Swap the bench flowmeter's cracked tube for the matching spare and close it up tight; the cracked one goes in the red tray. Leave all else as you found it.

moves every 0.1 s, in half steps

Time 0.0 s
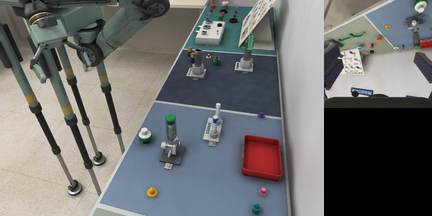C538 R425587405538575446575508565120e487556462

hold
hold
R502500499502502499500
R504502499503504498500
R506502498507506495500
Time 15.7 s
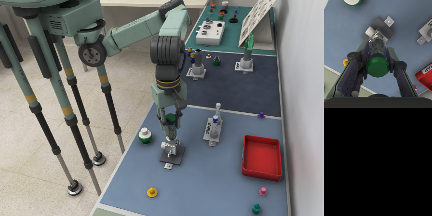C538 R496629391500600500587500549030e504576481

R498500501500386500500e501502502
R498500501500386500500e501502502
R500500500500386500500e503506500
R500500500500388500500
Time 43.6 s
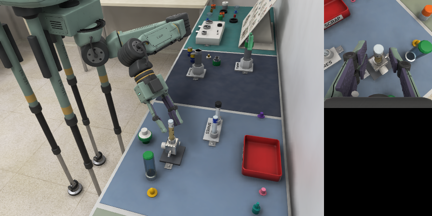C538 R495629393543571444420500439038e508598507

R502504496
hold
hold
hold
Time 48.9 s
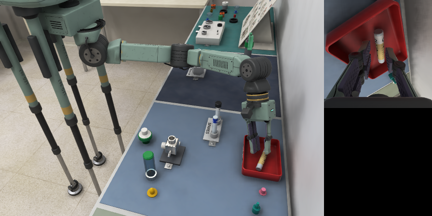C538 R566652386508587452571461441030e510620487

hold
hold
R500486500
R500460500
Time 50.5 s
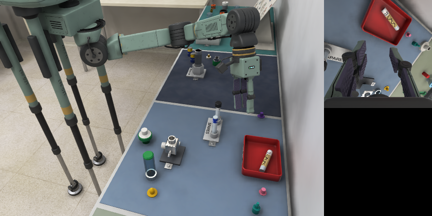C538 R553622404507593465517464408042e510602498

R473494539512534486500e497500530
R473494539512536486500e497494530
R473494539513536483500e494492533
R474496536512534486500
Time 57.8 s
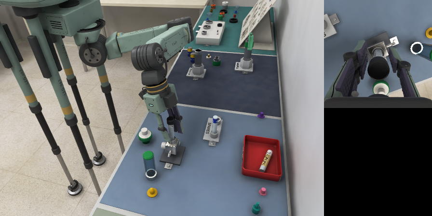C538 R496636391521596482435500424044e509594487

hold
R495488503
R485466513
R473440524
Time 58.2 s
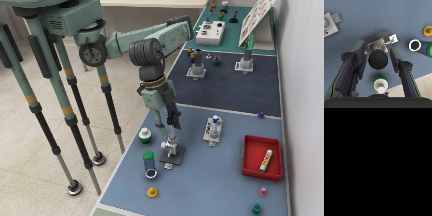C538 R494632393521596482435500424044e509593488

R463422531
R460418526501498502510
R464432511502494503500
R470456485506488508500
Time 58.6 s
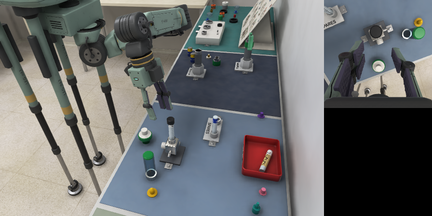C538 R487616397520596483437499422053e507584488

R476480456508482514500
R478500435510474517500
R477514420511470519500
R478532417511470519500
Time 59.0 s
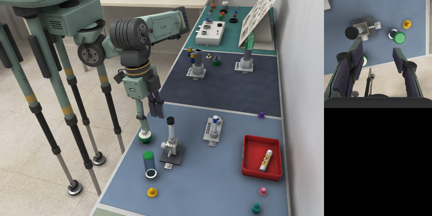C538 R482617383510599493453499412054e504580472

R480554424510472517500
R482564434509476516500
R489556454505484511500
R494536475502490506500
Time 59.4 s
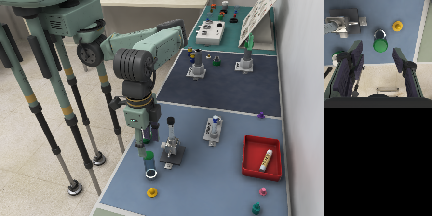C538 R479628371501600500466501406054e501585457

R497518490
hold
hold
hold
R500518500
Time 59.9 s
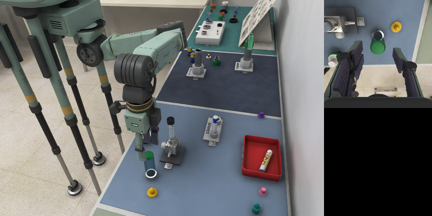C538 R479629370500600500468500405054e501587456

R500538500
R500560500
R500568500
R501560502
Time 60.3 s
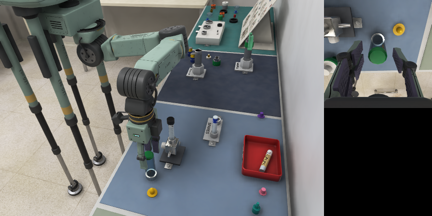C538 R479640370500600500467500405054e502592456

R501540502500500500466
R500520500
hold
R500502500
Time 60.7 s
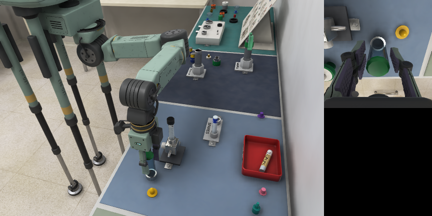C538 R479646370500600500467500405041e503595457

hold
hold
hold
hold
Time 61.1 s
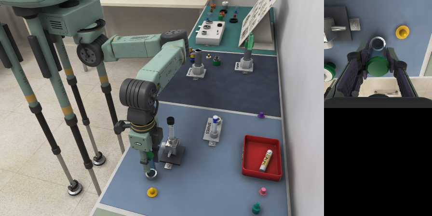C538 R479646370500600500467500405030e503595457

hold
R500480500
R500458500500496500500
R500448500500486500500
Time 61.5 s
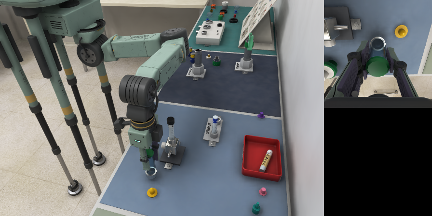C538 R479642370500600500468500405030e503593457

R500450500500478500500
R500448500500470500500e493478497
R500442500500466500500
R500440500500462500500
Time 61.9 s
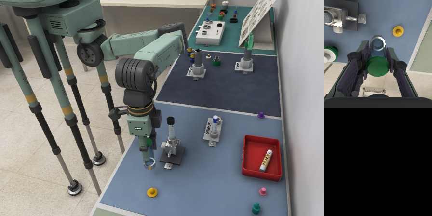C538 R479631370500600500487500401030e501587456

R500436500500460500500
R500438500500462500500
R500436500500462500500
R500438500500462500500
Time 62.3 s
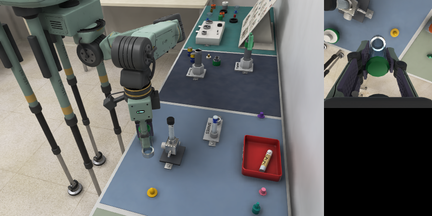C538 R479619370500600500512500401030e498580456

R500438500500462500500
R502442503500462500500
R505448507500462500500
R508456511500462500500
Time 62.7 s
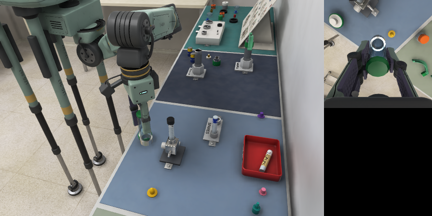C538 R479606371500600500541500409030e495572456

R514464517500462500500
R521474522500464500500
R525482529500462500500
R529492533500462500500
